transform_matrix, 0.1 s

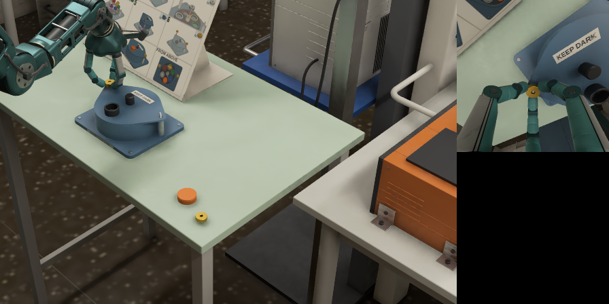R 491 257 956, 0 0 -100, -74 -67 0, 20, tips 0 -18 152, 16 9 151, -16 9 152. Base. Camera -87 -1269 1979, 41 68 -61, 86 -51 1
matrix: 0.669 -0.743 0.000 0.491 -0.743 -0.669 0.002 0.257 -0.001 -0.001 -1.000 0.956; gripper: 0.020; thumb: 0.000 -0.018 0.152; index: 0.016 0.009 0.151; middle: -0.016 0.009 0.152
base: 0.000 0.000 0.000

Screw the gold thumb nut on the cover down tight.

matrix: 0.665 -0.747 0.002 0.491 -0.747 -0.665 -0.001 0.257 0.002 -0.001 -1.000 0.957; gripper: 0.022; thumb: 0.000 -0.020 0.152; index: 0.017 0.010 0.151; middle: -0.017 0.010 0.152
